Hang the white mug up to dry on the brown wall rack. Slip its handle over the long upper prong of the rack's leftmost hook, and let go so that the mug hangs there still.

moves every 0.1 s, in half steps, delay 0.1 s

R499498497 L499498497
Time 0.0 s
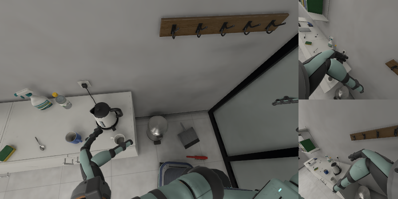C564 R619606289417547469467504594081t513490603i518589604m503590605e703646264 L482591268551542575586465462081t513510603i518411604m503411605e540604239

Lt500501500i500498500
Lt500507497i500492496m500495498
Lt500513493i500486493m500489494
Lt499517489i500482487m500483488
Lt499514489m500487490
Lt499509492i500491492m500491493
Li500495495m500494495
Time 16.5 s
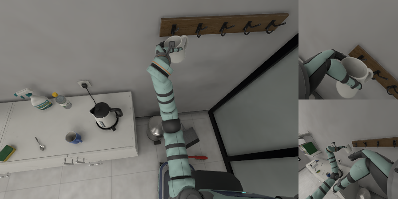C564 R619578289417547469467504594081t513490603i518589604m503590605e704617260 L530613370575523563566467433072t512504605i517418606m503420606e533660295

L501496498
L501496506
L498496513501500498500
L496496524502500497500
L495496533502500497500e519474503
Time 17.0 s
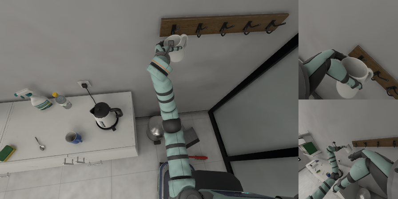C564 R619578289417547469467504594081t513490603i518589604m503590605e704617260 L530613372575522562566467433072t512504605i517418606m503421606e534659295

L494496539502502497500e523468501
L491496542e516462501
L490494541e508456498
L486496539501498498500e502458497
L485500538e492458497
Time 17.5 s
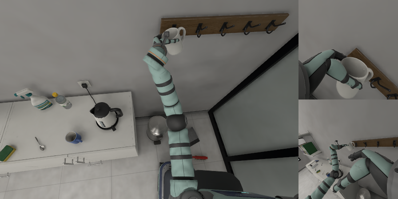C564 R619578289417547469467504594081t513490603i518589604m503590605e704617260 L528613383576520561564466431072t513504605i517418606m503421606e537649295

L485508533t502470501m500511500e493464496
L491512525e498476496
L495518516e501492498
L496520509e500502500
L500518507e497506501
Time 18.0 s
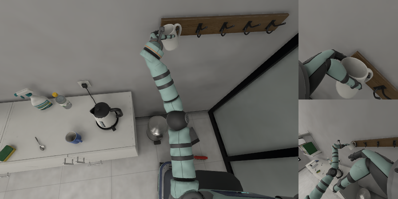C564 R619578289417547469467504594081t513490603i518589604m503590605e704617260 L525617393576520562564466432072t511504605i517418606m502420606e537642294

L500516507e493506500
L498516506e493504500
L497516505e497500501
L497514505e501496498
L499512504
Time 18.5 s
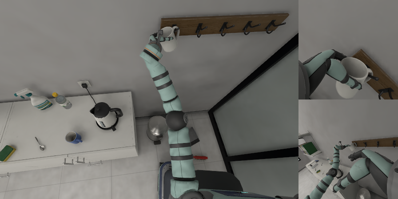C564 R619578289417547469467504594081t513490603i518589604m503590605e704617260 L524623396576520562565466432072t511504605i517418606m502420606e536644295

L502508501
L501504498
hold
hold
hold
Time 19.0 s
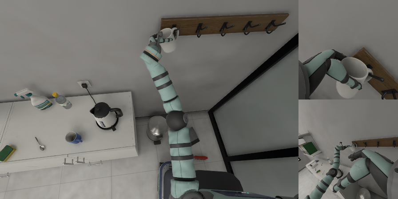C564 R619578289417547469467504594081t513490603i518589604m503590605e704617260 L524625398576520562565466432072t511504605i517418606m502420606e536644295

hold
hold
L498496492
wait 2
Lt503473501i500516501
Lt501488502i500507501m500505500
Lt500501500i500499500m500499500
Lm500499500
Lt501501500i500499500m500498500
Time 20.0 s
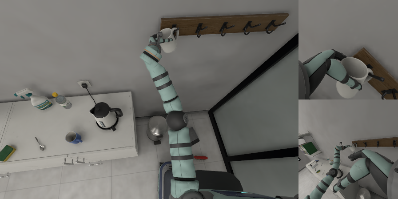C564 R619578289417547469467504594081t513490603i518589604m503590605e704617260 L524625397576519562565466432075t511506604i517417606m502420606e536644295

Lt501500500i500499500m500498500
Lt501502499i500498499m500496500
Lt501509495i500488494m500488496
Li501487494m501488496
Lm501491496
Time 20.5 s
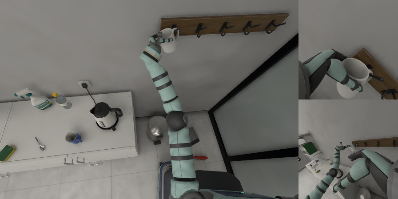C564 R619578289417547469467504594081t513490603i518589604m503590605e704617260 L524625397576519562565466432081t512510603i517413605m502413606e536644295

Lt501503499i501494497
hold
Lm500499500
L494496491i500497498m500499500
L485494483
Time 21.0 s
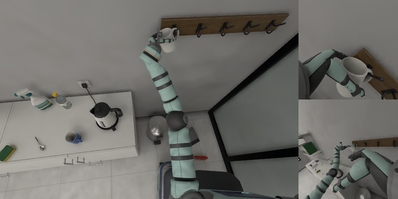C564 R619578289417547469467504594081t513490603i518589604m503590605e704617260 L524625397576519562565466432081t513516600i518406602m503404602e536644295

L478492479
L475490476
L470490469
L462488459
L460488448
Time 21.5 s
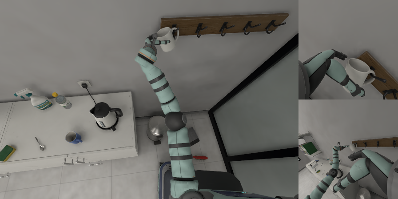C564 R619578289417547469467504594081t513490603i518589604m503590605e704617260 L518624392576519562565466432081t513517600i518406602m503404602e535647295

L461490436
L466492435
L470492440e493518500
L476494453e491512499
L486494467
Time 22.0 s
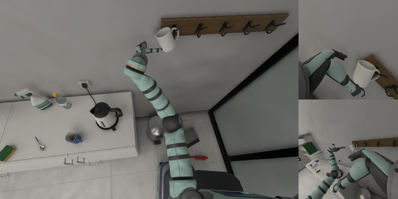C564 R619578289417547469467504594081t513490603i518589604m503590605e704617260 L508622377576519563565466432081t513517600i518406602m503404602e533654295

L493494481
L498498492
L501498496
hold
hold
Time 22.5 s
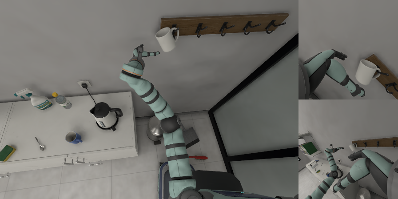C564 R619578289417547469467504594081t513490603i518589604m503590605e704617260 L506622373576519562565466432081t513517600i518406602m503404602e532656295

hold
hold
L501496498
hold
hold
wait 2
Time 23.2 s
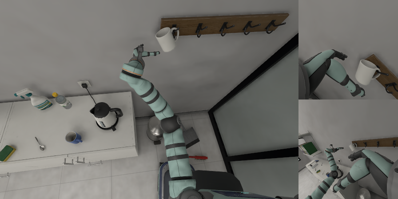C564 R619578289417547469467504594081t513490603i518589604m503590605e704617260 L506622373576519562565466432081t513517600i518406602m503404602e532655295

hold
hold
hold
hold
hold
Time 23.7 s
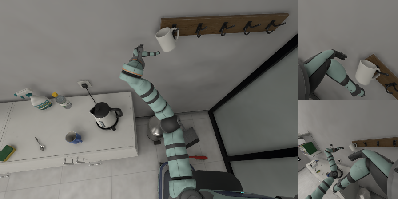C564 R619578289417547469467504594081t513490603i518589604m503590605e704617260 L506622373576519562565466432081t513517600i518406602m503404602e532655295

done
